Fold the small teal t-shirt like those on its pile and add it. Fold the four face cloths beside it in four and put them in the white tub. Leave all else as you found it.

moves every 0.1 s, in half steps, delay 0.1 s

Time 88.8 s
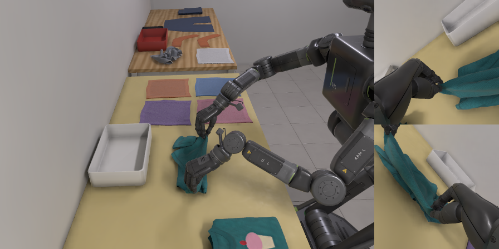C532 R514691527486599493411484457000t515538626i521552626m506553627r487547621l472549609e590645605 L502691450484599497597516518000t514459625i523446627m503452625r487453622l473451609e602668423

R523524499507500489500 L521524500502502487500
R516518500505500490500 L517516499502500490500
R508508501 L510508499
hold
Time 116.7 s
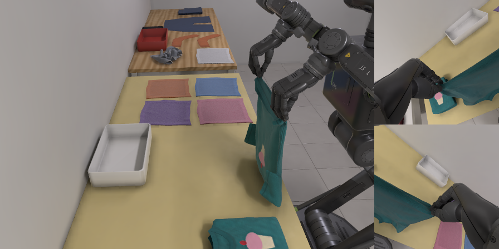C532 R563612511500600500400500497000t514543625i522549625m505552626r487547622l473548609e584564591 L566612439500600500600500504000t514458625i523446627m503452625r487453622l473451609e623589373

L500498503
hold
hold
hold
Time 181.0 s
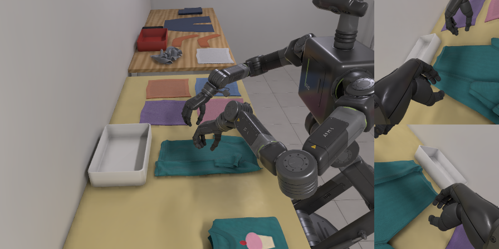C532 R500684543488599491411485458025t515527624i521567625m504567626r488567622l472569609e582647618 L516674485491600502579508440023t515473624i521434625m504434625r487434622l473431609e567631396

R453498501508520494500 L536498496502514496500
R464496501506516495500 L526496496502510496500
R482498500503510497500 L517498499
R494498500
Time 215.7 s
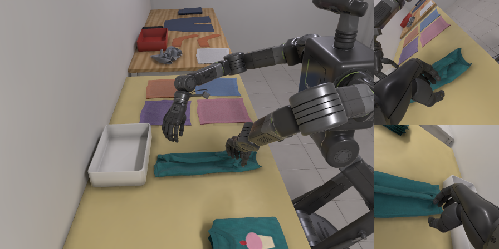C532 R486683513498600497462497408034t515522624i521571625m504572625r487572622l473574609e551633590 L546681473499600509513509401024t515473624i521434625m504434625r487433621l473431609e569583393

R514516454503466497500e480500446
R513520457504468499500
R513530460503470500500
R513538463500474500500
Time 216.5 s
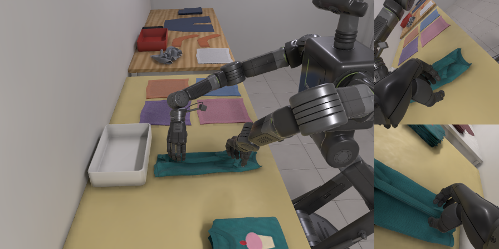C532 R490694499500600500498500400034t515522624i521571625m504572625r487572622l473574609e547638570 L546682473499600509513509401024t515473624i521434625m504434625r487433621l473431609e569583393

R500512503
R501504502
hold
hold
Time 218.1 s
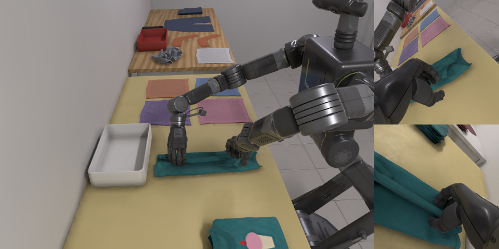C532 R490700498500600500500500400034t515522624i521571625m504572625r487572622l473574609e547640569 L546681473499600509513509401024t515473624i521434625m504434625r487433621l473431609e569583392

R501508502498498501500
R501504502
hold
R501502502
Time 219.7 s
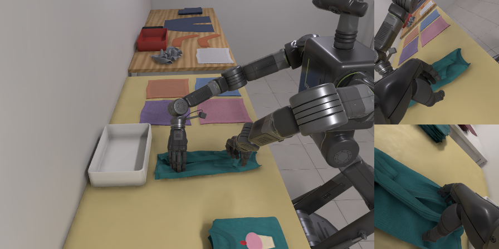C532 R490703498500600499501499400096t515489622i521606623m504605624r487595622l473595607e548641567 L546682473499600509513509401024t515473624i521434625m504434625r487433621l473431609e569583392

R501498502t500508504i500492504m501505499l500504498
R501500502t499512505i500494503m501489504l500502499
Rm500484505
R503502500t500505502m500486505
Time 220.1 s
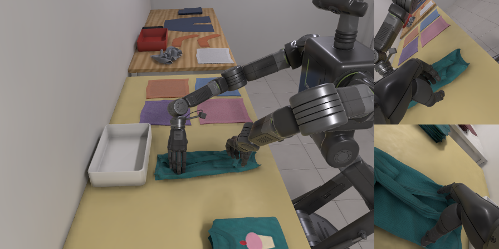C532 R490703498500600499501499400096t515481621i521608623m504623620r487607622l472603603e548641567 L546681473499600509513509401024t515473624i521434625m504434625r487433621l473431609e569583392

Rm500492502
Rm500494502
Ri500499500
Rm500495501
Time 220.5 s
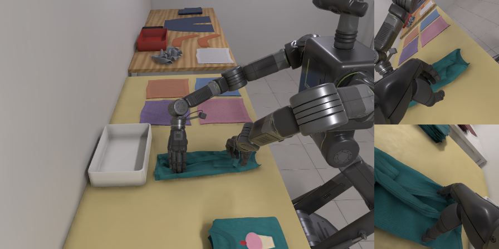C532 R490703498500600499501499400096t515487623i521606624m504609625r487607622l472604602e548641567 L546681473499600509513509401024t515473624i521434625m504434625r487433621l473431609e569583392

Rt500502501m500495501
Rm500495501
Ri500501500
hold
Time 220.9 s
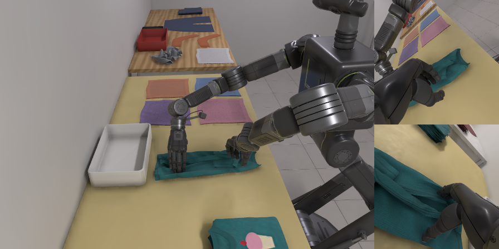C532 R490703498500600499501499400096t515488623i521605624m504607625r487607622l472604602e548641567 L546681473499600509513509401024t515473624i521434625m504434625r487433621l473431609e569583392

Rm500496501
hold
R502500506 L503498503
R502488506t501500500 L507498515497502500500e489494515
R504472505504502499500 L511500528494504500500e476486534
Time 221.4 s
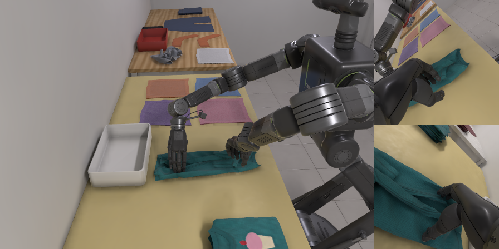C532 R490703498500600499501499400096t515489623i521606624m504606625r487607622l472604602e548641567 L546682473499600509513509401024t515473624i521434625m504434625r487433621l473431609e569583393

R503462503 L514500535492506499500e470482544
R503460500t500499500m500502500 L513500534492506499500e473482542
R503472500m500503499 L510498523e482488531
Rm500503499
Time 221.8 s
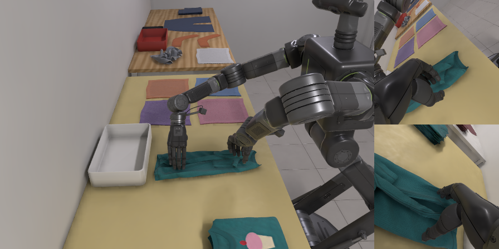C532 R490697499500600501500501400096t516488623i521606624m504603626r487607622l472604602e547639570 L548682479500600504509504401024t515473624i521434625m504434625r487433621l473431609e564580400

hold
hold
hold
hold
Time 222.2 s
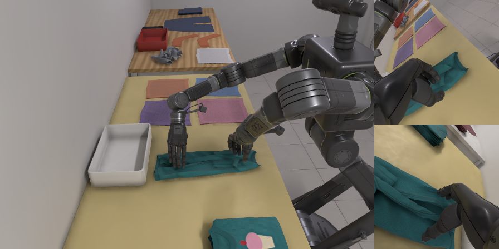C532 R490696499500600501500501400096t515488623i521606624m504606625r487607622l472604602e547638570 L549682480500600503509503400024t515473624i521434625m504434625r487433621l473431609e563579402

hold
Le502510490
Le504520483
Le506528479
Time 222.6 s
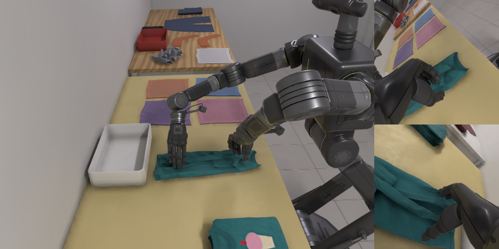C532 R490696499500600501500501400096t515488623i521606624m504606625r487607622l472604602e547638570 L549682480500600503509503400024t515473624i521434625m504434625r487433621l473431609e563580401

Le509536471
Le513546463
Le516558460
Le517562462
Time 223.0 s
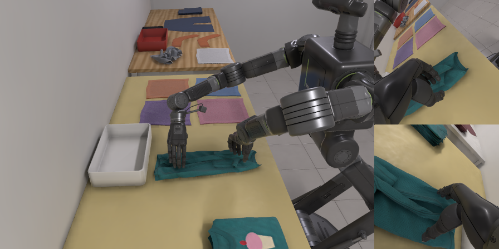C532 R490696499500600501500501400096t515488623i521606624m504606625r487607622l472604602e547638570 L549682480500600503509503400024t515473624i521434625m504434625r487433621l473431609e565586396

Re500504500 Le518568463
Le521568466
Le521568472
Le522570476
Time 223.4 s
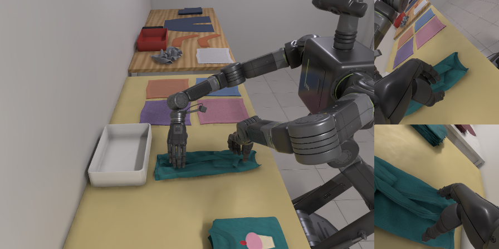C532 R490695499500600501500501400096t515488623i521606624m504606625r487607622l472604602e547638570 L548682480500600503509503400024t515473624i521434625m504434625r487433621l473431609e569599388

Le521568482
Le523568483
L501500502e521566490
Le520564493
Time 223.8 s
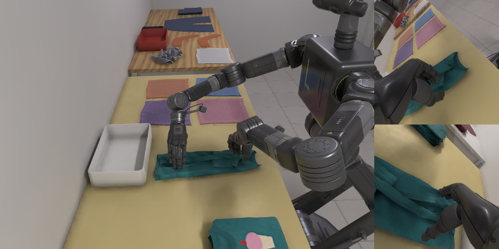C532 R490696498500600501500501400096t515488623i521606624m504606625r487607622l472604602e547638570 L548682480500600503509503400024t515473624i521434625m504434625r487433621l473431609e573613384

Le520562496
Le521564500
Le521564503
Le521562506
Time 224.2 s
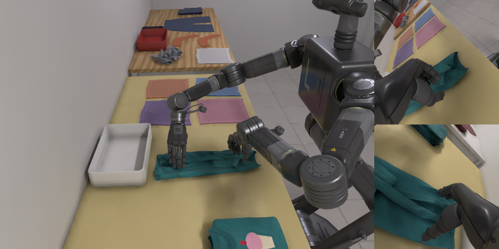C532 R490696499500600501500501400096t515488623i521606624m504606625r487607622l472604602e547638570 L548682480500600503509503400024t515473624i521434625m504434625r487433621l473431609e578625383

Le522564510
Le523564515
Le523566517
Le522566523
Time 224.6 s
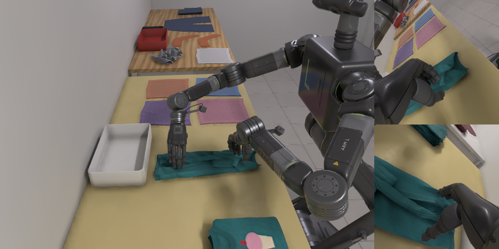C532 R490696499500600501500501400096t515488623i521606624m504606625r487607622l472604602e547638570 L549682480500600503509503400024t515473624i521434625m504434625r487433621l473431609e582638385

Le523568527
Le526568533
Rt500502501i500498501m500498500r500498500l500498501 Lt500503500i500497500m500497500r500497500l500497500e524568537
R507492502t500507501i500493501m500492500r500492500l500494503 L502498506t500504500i500496500m500496500r500496500l500496500
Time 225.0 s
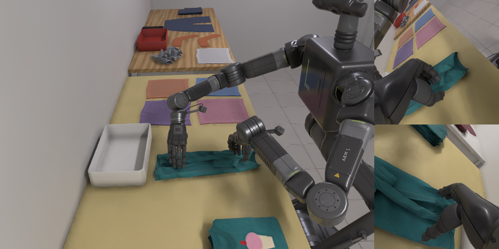C532 R490696499500600501500501400096t515488623i521606624m504606625r487607622l472604602e547638570 L548682480500600504509504400024t515473624i521434625m504434625r487433621l473431609e587652390

R514486501t500512501i500489501m500488500r500488500l500492504 L505500512497500500500e501522520
R521478503t500514501i500487500m500488500r500489500 L506502516496502501500
R525476502i500488500m500488500r500489500l500495502 L510504521
R528480502i500488500m500488500r500489500l500493503 L510506523496502501500
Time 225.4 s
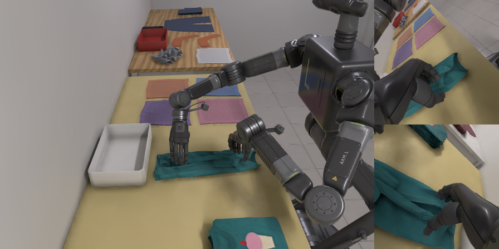C532 R493693499500600501500501400078t515500624i521592625m504593625r487594622l472596606e547638572 L549683482500600502508502400031t515476624i521430625m504430625r487429621l473427609e588658395

R528482502500498500500i500488500m500488500r500489500l500489503 L509504526
R531488502t499500498i500488500m500488500r500489500l500485502 L511506528497502500500
R532494504t499506499i500489500m500488500r500488500l501487500 L512506529
R532498504t500510500i500495500m500495500r500493500l500490499 L513508531500502500500
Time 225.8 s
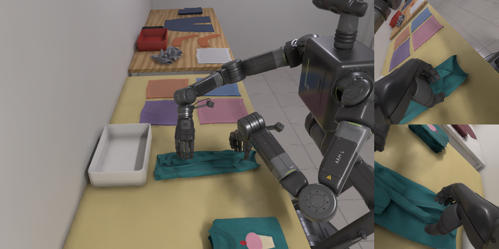C532 R499690499500600501501501400058t515505625i521578625m504579625r487581622l472582610e548638578 L551684487500600500507500400032t515476624i521430625m504430625r487429621l473427609e586660399

R532498504t500510500i500496500m500495500r500494500l500496500 L513508534500502500500
R534498503t500511500l500497500 L514510535
R534498503t500502500i500497500m500498500 L513510534500504500500
R534498503t501513498i500492499m500495499 L512512532
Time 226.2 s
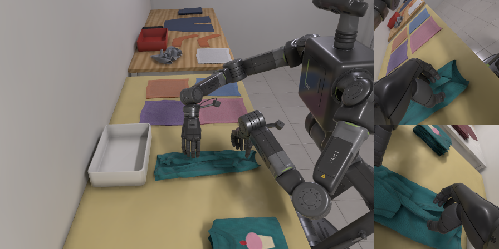C532 R505690500500600501501501400040t515517625i521572625m504572625r487573622l472575609e550639582 L553686494500600500506500400032t515476624i521430625m504430625r487429621l473427609e584663404

R532498504t500503500i500499500m500499500e507498523 L510514531
R532502504t501510498i500497499m500498499 L509516529e502522530
R531508502t500499500i500504500m500502500 L508520528500502500500e506522529
R528516502 L504524523
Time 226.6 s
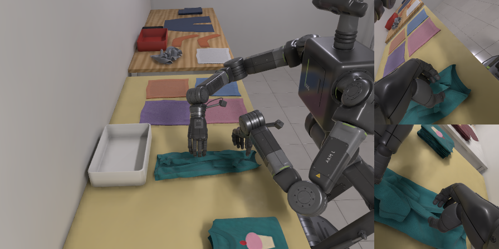C532 R511691500500600501501501400030t516524624i521568625m504570625r487573622l473574609e552639587 L555690500501600500504500400032t515476624i521430625m504430625r487429621l473427609e584666409

R523522502t499497501i500503501m500502501 L503528516
R514526501 L502528509
R507524499 L501526502
R502520499498500501500 L502520499
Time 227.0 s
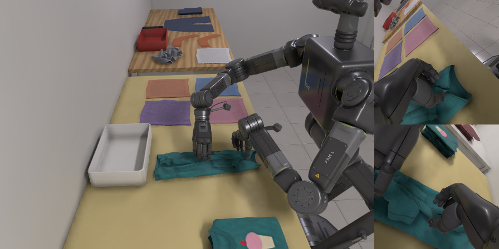C532 R515695501500600501501501400035t515522624i521572625m504572625r487573622l473574609e554641589 L555695502501600500504500400032t515476624i521430625m504430625r487429621l473427609e585669412

R500516500 L502516499
L503508500
hold
hold
